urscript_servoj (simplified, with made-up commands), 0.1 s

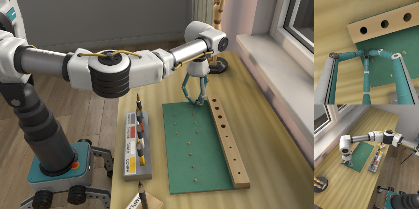R joints 85 22 -83 55 -100 86 -7, 702 -103 762, 0 0 -100, -77 -63 0, 15, tips 0 -15 200, 12 7 200, -11 7 200. Torso joints 266. Base. Camera 499 -843 1411, 4 76 -65, 99 -12 -8
servoj([1.4895, 0.3866, -1.4553, 0.9517, -1.7473, 1.4998, -0.1255])
rq_move(234)
set_thumb([0.000, -0.015, 0.200])
set_index([0.012, 0.007, 0.200])
set_middle([-0.011, 0.007, 0.200])
set_torso([0.266])
set_base([0.000, 0.000, 0.0000])

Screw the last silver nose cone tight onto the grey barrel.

rq_move(255)
set_thumb([0.000, -0.006, 0.197])
set_index([0.000, 0.000, 0.195])
set_middle([0.001, 0.000, 0.195])
